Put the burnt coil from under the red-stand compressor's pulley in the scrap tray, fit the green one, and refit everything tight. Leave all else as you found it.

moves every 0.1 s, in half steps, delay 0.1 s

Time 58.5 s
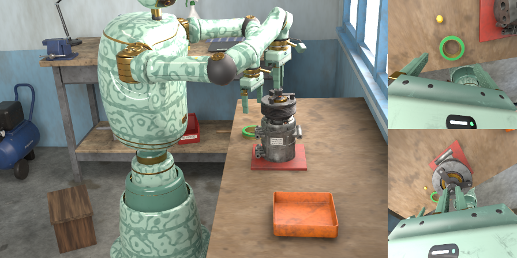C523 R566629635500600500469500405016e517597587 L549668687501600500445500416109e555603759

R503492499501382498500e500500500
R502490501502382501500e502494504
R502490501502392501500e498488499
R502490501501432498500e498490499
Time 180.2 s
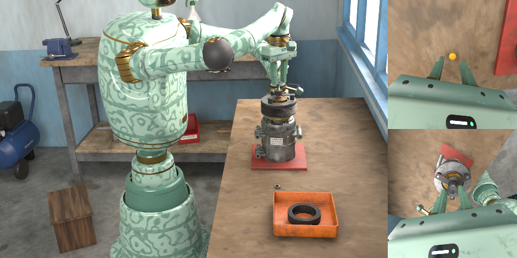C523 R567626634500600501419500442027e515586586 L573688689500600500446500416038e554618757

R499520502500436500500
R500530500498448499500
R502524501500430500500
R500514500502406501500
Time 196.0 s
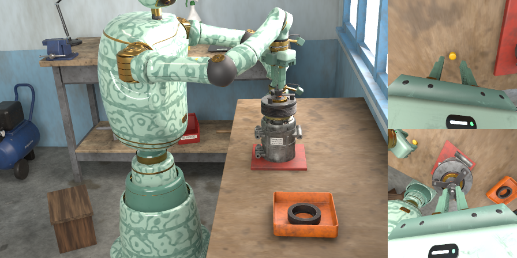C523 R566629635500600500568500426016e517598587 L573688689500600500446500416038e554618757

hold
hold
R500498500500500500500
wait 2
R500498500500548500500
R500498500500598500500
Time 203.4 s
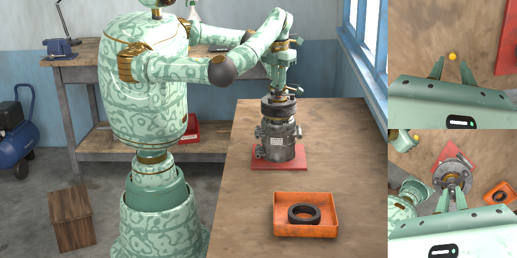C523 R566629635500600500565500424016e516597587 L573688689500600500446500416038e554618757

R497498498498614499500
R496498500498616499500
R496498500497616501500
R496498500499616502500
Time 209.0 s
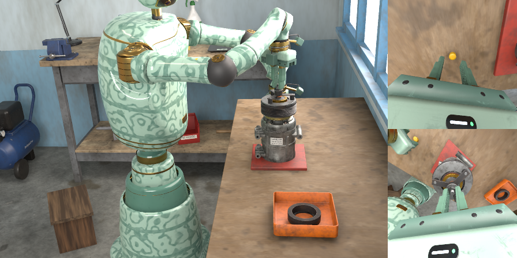C523 R566630634500600500569500427016e516598587 L573688689500600500446500416038e554618757

R497498501500500500500
hold
hold
R497500501500548500500
R497500501500598500500
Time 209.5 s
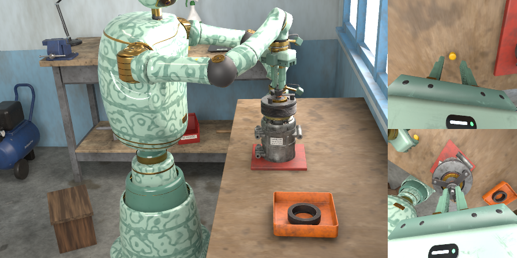C523 R566630634500600500565500424016e516596587 L573688689500600500446500416038e554618757

R497500501500614500500
R498500499500614500500
R498502499499616502500
R498502499497618501500
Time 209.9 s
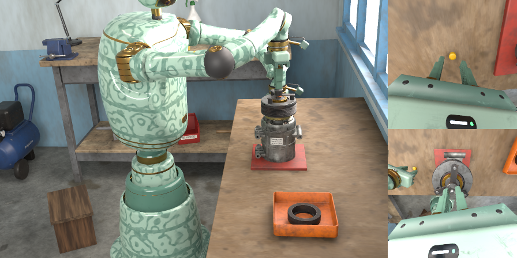C523 R566630635501600501486501401016e514588585 L573688689500600500446500416038e554618757

R498502499497616501500
R498502499497614501500
R497502498497616501500
R497502498497616501500
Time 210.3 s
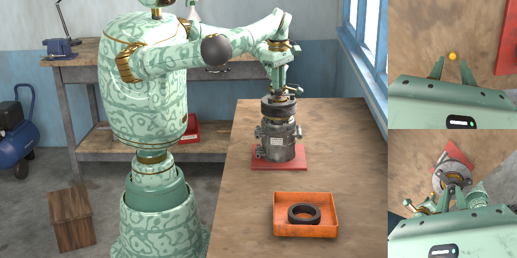C523 R566630635501600500415501447016e513579586 L573688689500600500446500416038e554618757

R497502498497614501500
R497502498497614501500
R497502498497614501500
R495502497497614501500e491456520
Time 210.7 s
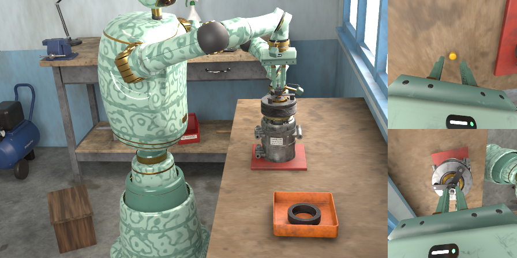C523 R567630635501600500405501531016e511570589 L573688689500600500446500416038e554618757

R495502497497616501500
R495502497497616501500e493468519
R495502497497614501500e498486511
R494502499497614501500e502502501
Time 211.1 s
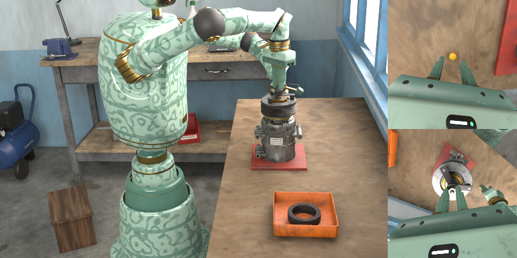C523 R567630635501600500463500593016e509563592 L573688689500600500446500416038e554618757

R494502499497614501500e502502501
R494502499497614501500e502500504
R494502499497614501500e501498503
R496502500499614502500e501498503
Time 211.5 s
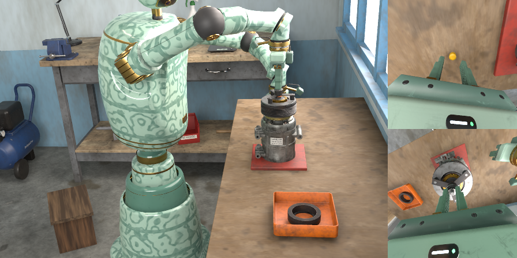C523 R567630635500600500548500588016e509563592 L573688689500600500446500416038e554618757

R496502500499614502500e502502501
R496502500497606501500
R496502500497566501500
R496502500499524502500
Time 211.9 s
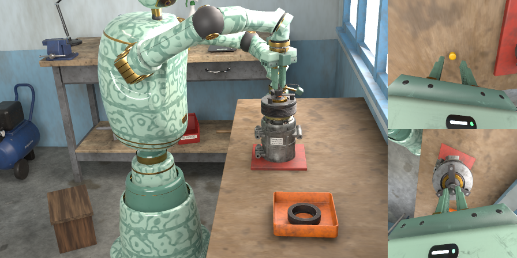C523 R567630635500600501596500528016e509561593 L573688689500600500446500416038e554618757

hold
hold
R496502500499492502510 L500528500
R496502500499476502500 L500552500
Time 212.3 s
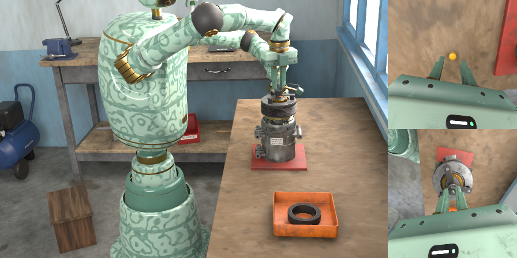C523 R567630635500600501597500523016e509561593 L573689689500600500446500416038e553619757

R497502501500440500500 L498544499
R499498502502404501500 L500522500498502499470
R497498501502388501500 L500508500
R498498499502386501500
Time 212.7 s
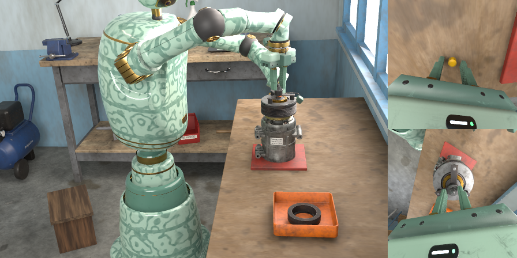C523 R566630635499600500572500569026e510568590 L573697689500600500445500416018e552623756

R500500500502388501500
R500500500502388501500
R499500502500386500500
R499500502500388500500
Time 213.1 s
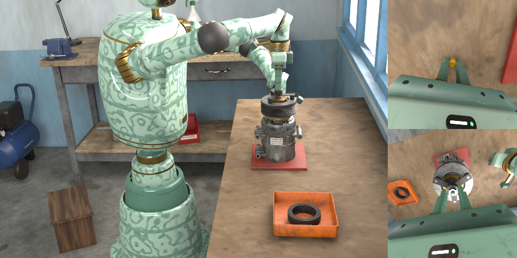C523 R566630634499600500494500600026e513577587 L573697689500600500445500416017e552623756

R500498500502388501500
R498498499502386501500
R498500499500388500500
R499500502500388500500
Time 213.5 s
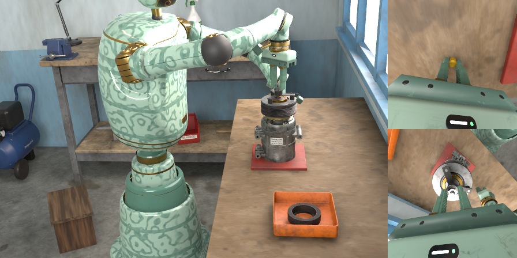C523 R566630634500600500421500561026e514585586 L573697689500600500445500416017e552623756

R499500502502386501500
R499500502502386501500
R500498500500388500500
R500498500500388500500e508544509
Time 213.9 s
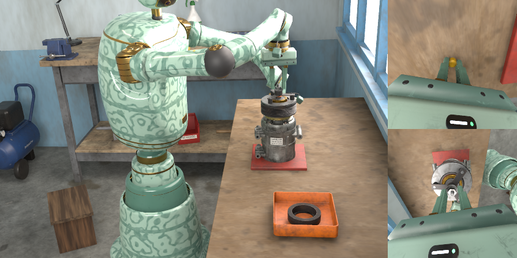C523 R566630634500600500402500479026e516593586 L573697689500600500445500416017e552623756

R499500502502388501500
R497500501502388501500e500516500
R498500499501388498500e499500497
R498498499501388498500e499498497
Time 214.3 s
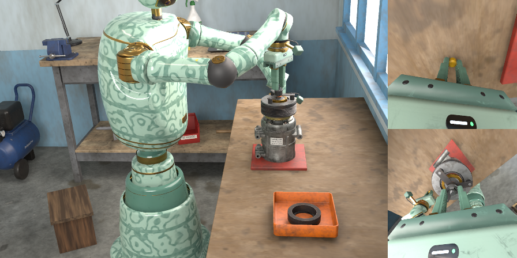C523 R566630634500600500452500412026e516598587 L573697689500600500445500416017e552623756

R499498502500386500500e500500500
R499500502500386500495e500500500
R498500499502386501500e500500500
R498500499502396501500e500500500
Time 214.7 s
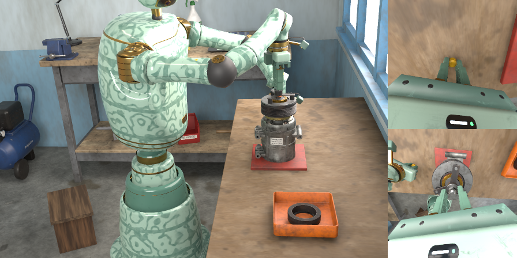C523 R566630635500600500535500406021e516598587 L573697689500600500445500416017e552623756

R498504499500434500500
R499508502
R499506502
R497504501500500500487
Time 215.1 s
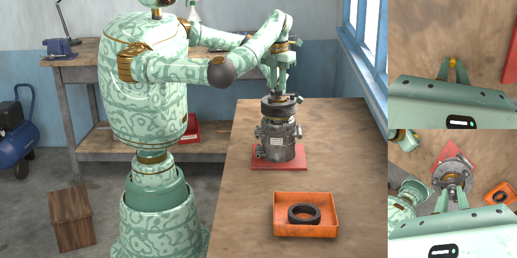C523 R566631634500600500569500428021e516599587 L573697689500600500445500416017e552623756

hold
hold
R499504502
hold
hold
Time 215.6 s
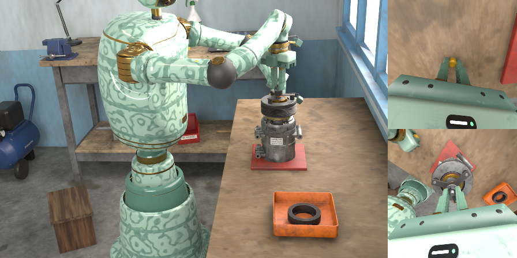C523 R566631634501600500569500428016e516599587 L573697689500600500445500416017e552623756

R497504501500550500500 L499472502
R497504501500598500500 L499444502
R497506501499616502500 L499426502
R498506499499618502500 L500420504
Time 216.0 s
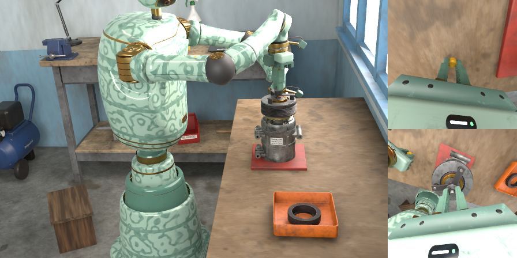C523 R566631635501600501519500402016e515593585 L573687689501600499445500416017e554617758

R498506499499616502500 L502420508
R498506499499618502500 L501420510
R498506499497620501500 L501418510
R498506499497618501500 L500418512
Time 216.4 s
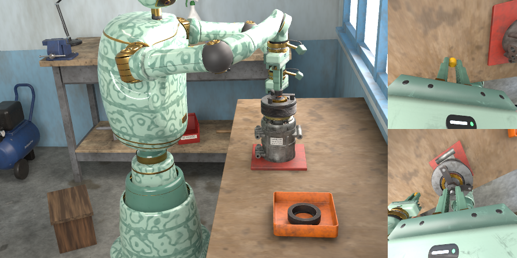C523 R566631635501600500437501422016e514584585 L573669691501600499445500416017e555607761

R498506499497618501500 L500418512
R498506496497618501500 L500420512
R498506496497618501500 L500420512
R498506496497618501500 L500418512
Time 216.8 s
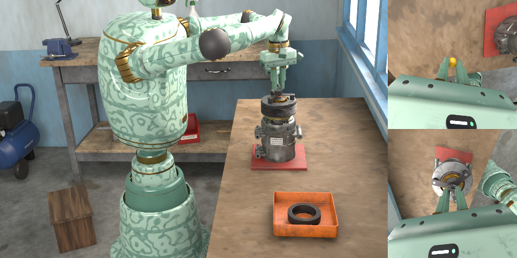C523 R567631635501600500400501498016e512576587 L574652694501600499445500416017e554595764

R495506497497618501500 L500418512
R495508497496618502500 L500420512
R495508497496618502500 L500420512
R495508497496612502500e490460522 L500420512
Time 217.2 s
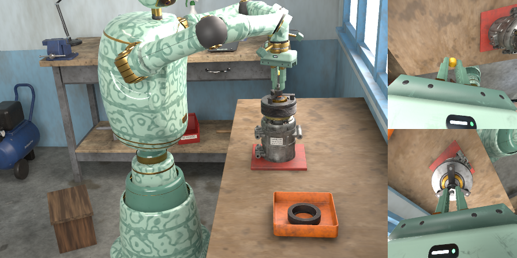C523 R567631635501600500433501574017e510568590 L574634697500600500445500416017e552584766

R495508497499572502500 L499426509
R497508498499528502500 L499438509
L501464505
L502488501
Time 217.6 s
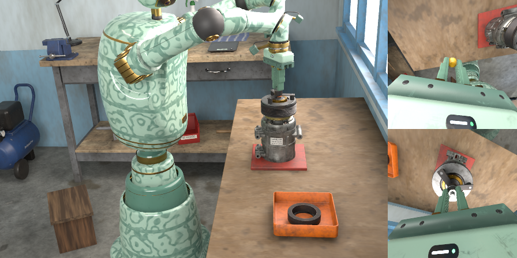C523 R566630635500600500458500591018e509564592 L574621699500600500445500416017e550576766

hold
R498508499499504502500
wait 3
L500502500
hold
hold
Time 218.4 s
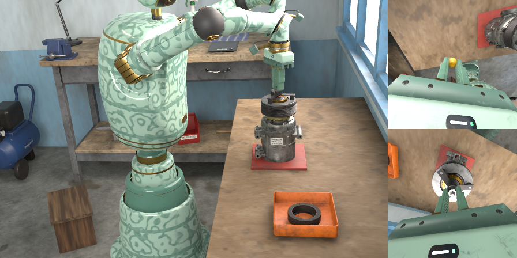C523 R566630635500600500459500591018e510564592 L574621699500600500445500416017e550576766

hold
R498508499499454502500
R498508499500406500500
R497508501502388501500
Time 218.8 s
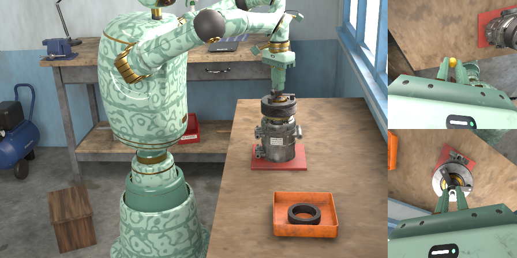C523 R566631635501600500430501572016e510568590 L574621699500600500445500416017e550577766

R497506501501386503500
R497506501501384503500e511542488
R497506501502382501500
R496506500502384501500
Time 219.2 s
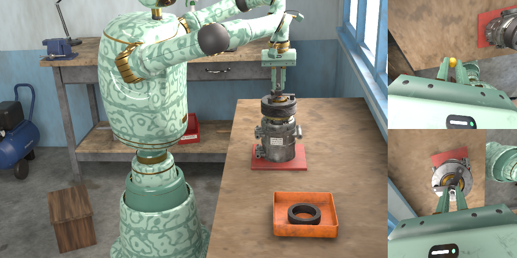C523 R567631635501600500400501493016e512576587 L574621699500600500445500416017e550576766

R496506500502384501500
R496506500502384501500
R496506500501384503500 L498498499
R496506500501384503500
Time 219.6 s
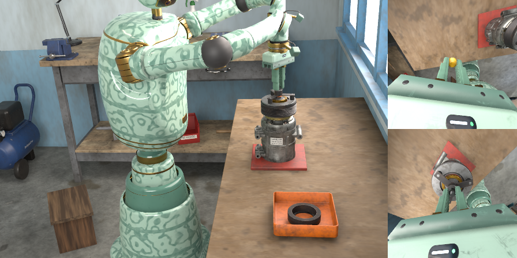C523 R567631635501600500441500419016e514585585 L575621699500600500445500416017e550576766

R496506500502392501500
R496506500502434501500
R496506500501476503500
hold
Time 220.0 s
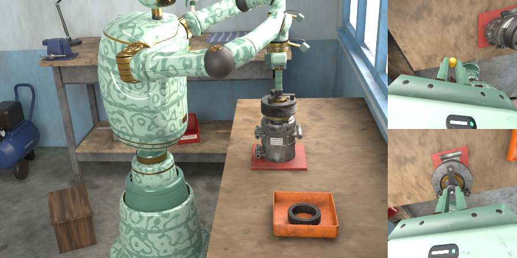C523 R567631635501600500489500401016e515591585 L574621699500600500445500416017e550576766

hold
R496506500499550502500
R494506499499598502500
R494506499499616502500
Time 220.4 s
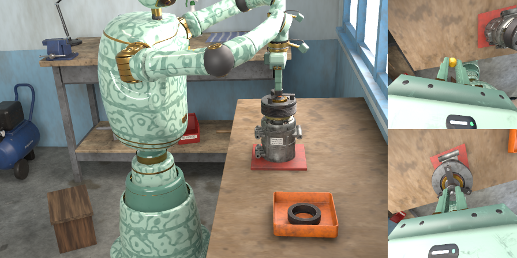C523 R567631635501600500455501411016e514587585 L574621698500600500445500416017e550576766

R494506499497616501500
R496506500497616501500
R496506500499618502500
R496506500499618502500
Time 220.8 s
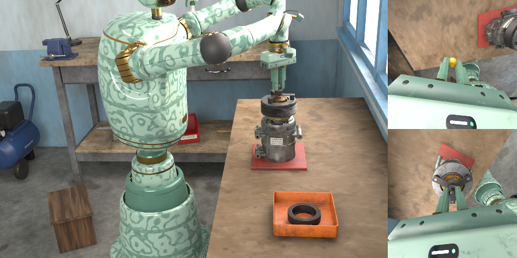C523 R567631635501600500403501477016e513578586 L574621698500600500445500416017e550576766

R496508500499616502500e492456514
R496508500499618502500
R496508500497618501500
R496508500496618502500
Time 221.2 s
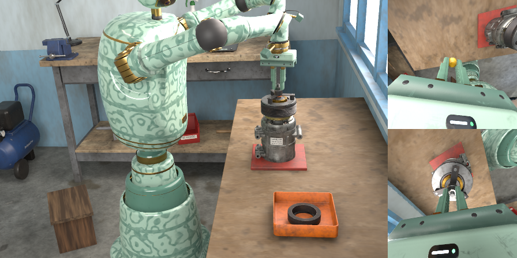C523 R566631635501600500419501559016e511569589 L574621698500600500445500416017e550576766

R496508500498612503500
R496508500499574502500
hold
hold
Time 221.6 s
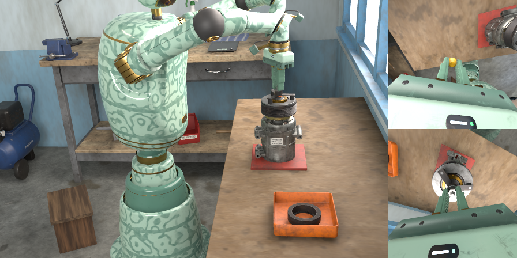C523 R566630635500600500458500591018e510564591 L574621698500600500445500416017e550576766

hold
R498508499499456502500
R498508499499406502500e508530486
R497508501502388501500
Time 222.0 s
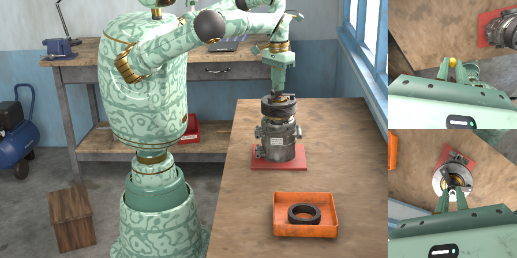C523 R566630635500600500430501572016e510567590 L574621698500600500445500416017e550576766

R497506501502386501500
R497506501501384503500
R497506501501384503500
R496506502502384501500
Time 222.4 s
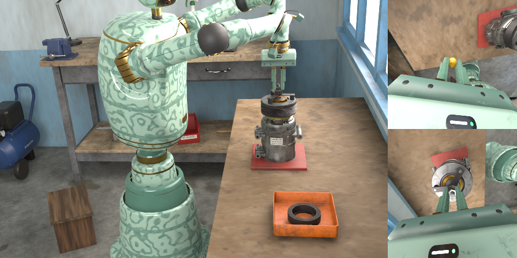C523 R567631634501600499400501494016e512576587 L575621698500600500445500416017e550576766

R496506502502384501500
R495506501502384501500
R495506501502384501500
R495506501501384503500
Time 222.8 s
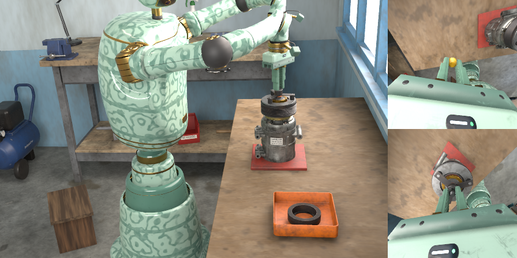C523 R567631634502600500441501419016e514585585 L575621699500600500445500416017e550576766

R495506501501394503500
R495506501501434503500
R493506500501476503500
hold
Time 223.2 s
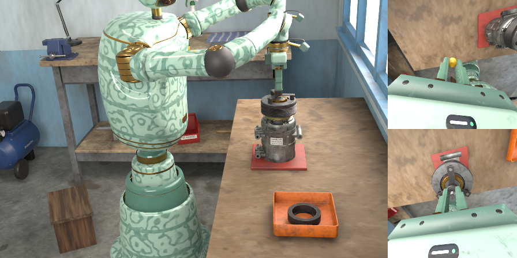C523 R567631635502600500488500401016e515591585 L575621699500600500445500416017e550576766

hold
R494506499501548503500
R494506499501598503500
R493506500499616502500
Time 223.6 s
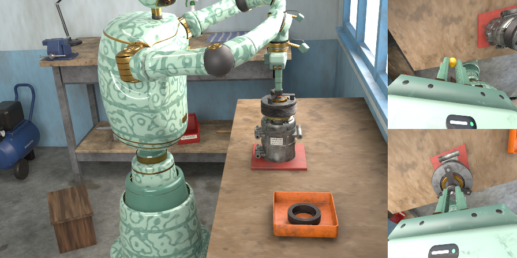C523 R567631634501600500455501411016e514587585 L574621698500600500445500416017e550576766

R493506500499616502500
R493506500499616502500
R493506500499616502500
R495506501499618502500
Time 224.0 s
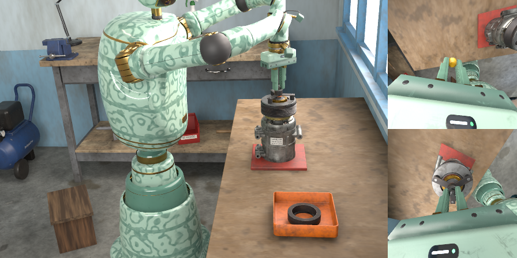C523 R567631634501600500403501476016e512578586 L574621698500600500445500416017e550576766

R495508501499618502500
R495508501499618502500e491456516
R495508501499618502500
R497508501496618502500
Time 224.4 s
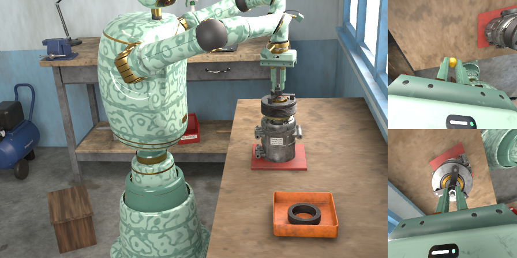C523 R566631634501600500419501559016e510569589 L574621698500600500445500416017e550577766

R497508501496610502500
R497508501499572502500
R497508501500530500500
hold
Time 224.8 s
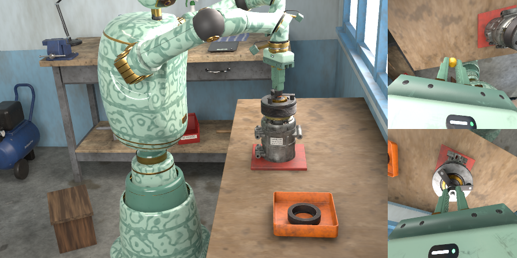C523 R566630635500600500458500591018e510564591 L574621698500600500445500416017e550577766

hold
R498506499499466502500
R498504499501426503500
R497504501502410501500e510530487
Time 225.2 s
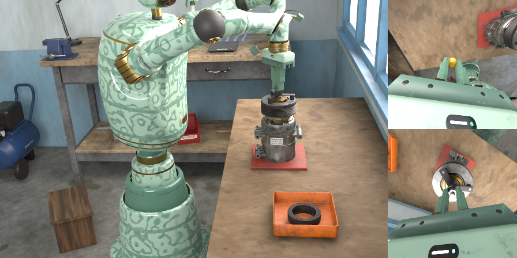C523 R566630634500600500436500576016e510567590 L574621699500600500445500416017e550577766

R499502502502410501500
R499500502502406501500
R499498502502406501500
R496498502502406501500
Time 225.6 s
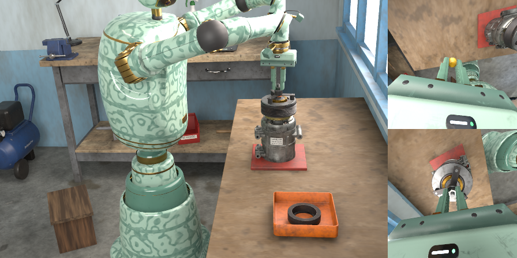C523 R566631634500600499402500518016e512574587 L575621698500600500445500416017e550576766

R496496502502414501510
R496496502502446501507
hold
hold
